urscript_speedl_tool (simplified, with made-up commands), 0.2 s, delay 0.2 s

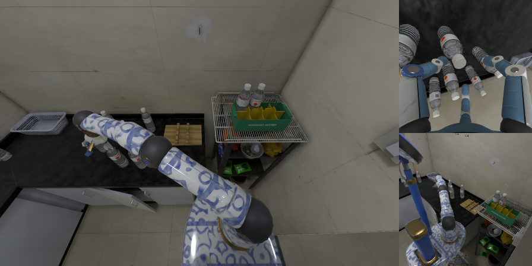R -513 587 395, -37 91 20, -79 -42 44, 76, tips 0 -46 146, 40 23 147, -39 23 147. Base. Head 0 52. Camera 849, 0 78 62, 100 0 0

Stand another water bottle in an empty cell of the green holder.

speedl(in_tool([-0.013, -0.054, 0.113, 0.00, -0.02, 0.04]), a=5)
rq_move(110)
set_thumb([0.000, 0.000, 0.000])
set_index([0.000, 0.000, 0.000])
set_middle([0.000, 0.000, 0.000])
set_base([0.000, 0.000, 0.00])
set_head([0.00, 0.00])
